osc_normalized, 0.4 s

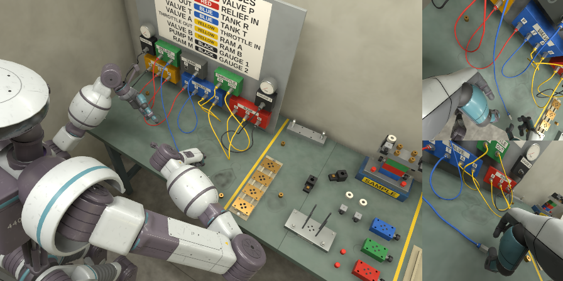R 522 -178 843, 5 -1 -100, 92 -39 5, 16, tips 24 33 133, 26 83 135, 8 54 93. L 573 59 966, -15 -90 -40, -39 -32 86, 16, tips 21 -33 153, 23 -83 154, 9 -55 93. Base. Camera -65 -650 2067, 50 32 -80, 56 -83 2

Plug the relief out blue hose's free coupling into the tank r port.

[-0.012, 0.017, -0.083, 0.000, 0.001, -0.014, 0.73, 0.000, 0.000, 0.000, 0.000, 0.000, 0.000, 0.000, 0.000, 0.000, 0.001, -0.002, -0.003, 0.000, 0.000, 0.000, 0.73, 0.000, 0.000, 0.000, 0.000, 0.000, 0.000, 0.000, 0.000, 0.000, 0.000, 0.000, 0.000]
